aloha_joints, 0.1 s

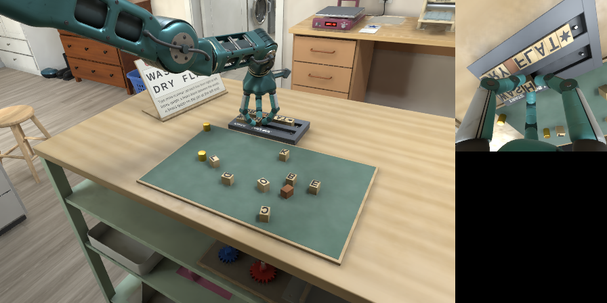R joints 14 51 33 32 -56 125, 667 -94 41, 0 0 -100, -87 -49 0, 22, tips 0 -20 152, 14 8 150, -20 11 152. Torso joints 753. Base. Camera -90 -481 494, 69 46 -55, 52 -85 -6
[0.240, 0.882, 0.570, 0.558, -0.983, 2.182, 0.15, 0.000, -0.020, 0.152, 0.014, 0.008, 0.150, -0.020, 0.011, 0.152, 0.753, 0.000, 0.000, 0.000]

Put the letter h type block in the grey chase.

[0.232, 0.880, 0.565, 0.557, -0.971, 2.185, 0.05, 0.000, -0.017, 0.151, 0.014, 0.008, 0.150, -0.014, 0.007, 0.150, 0.753, 0.000, 0.000, 0.000]
